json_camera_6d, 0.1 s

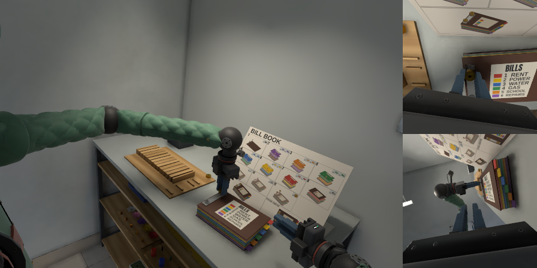R 221 251 716, -53 -29 80, -6 95 31, 14. L 78 211 953, -11 93 36, 49 36 -79, 22. Base. Camera 605, 10 -93 -36
{"right": {"position": [0.221, 0.251, 0.716], "rotation": [0.846, -0.120, 0.519, -0.057, 0.949, 0.311], "gripper": 0.014}, "left": {"position": [0.078, 0.211, 0.953], "rotation": [0.866, -0.089, 0.491, 0.488, 0.361, -0.795], "gripper": 0.022}, "base": [0.000, 0.000, 0.000]}

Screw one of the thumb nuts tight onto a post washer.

{"right": {"position": [0.221, 0.251, 0.716], "rotation": [0.846, -0.120, 0.519, -0.056, 0.949, 0.311], "gripper": 0.014}, "left": {"position": [0.078, 0.212, 0.953], "rotation": [0.994, 0.084, 0.068, 0.033, 0.359, -0.933], "gripper": 0.000}, "base": [0.000, 0.000, 0.000]}
